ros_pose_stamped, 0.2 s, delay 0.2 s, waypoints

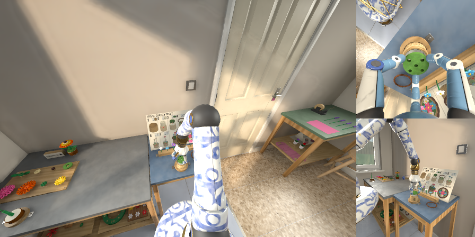R 480 -103 85, 0 1 -100, 100 10 0, 52, tips 0 -33 146, 29 17 146, -31 18 146. Base. Camera 21 117 811, 74 -32 -59, -39 -92 0
pose: {position: {x: 0.4803, y: -0.1031, z: 0.0850}, orientation: {x: -0.672, y: -0.740, z: -0.004, w: 0.002}}
gripper: {position: 0.0523}
thumb: {thumb_x: 0.0000, thumb_y: -0.0331, thumb_z: 0.1462}
index: {index_x: 0.0294, index_y: 0.0172, index_z: 0.1464}
middle: {middle_x: -0.0305, middle_y: 0.0179, middle_z: 0.1461}
base: {forward: 0.0000, left: 0.0000, turn_left: 0.000}

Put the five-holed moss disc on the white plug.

pose: {position: {x: 0.4794, y: -0.1028, z: 0.0798}, orientation: {x: -0.675, y: -0.738, z: -0.004, w: 0.002}}
gripper: {position: 0.0379}
thumb: {thumb_x: 0.0000, thumb_y: -0.0260, thumb_z: 0.1443}
index: {index_x: 0.0182, index_y: 0.0107, index_z: 0.1428}
middle: {middle_x: -0.0206, middle_y: 0.0120, middle_z: 0.1432}
base: {forward: 0.0003, left: 0.0000, turn_left: 0.000}
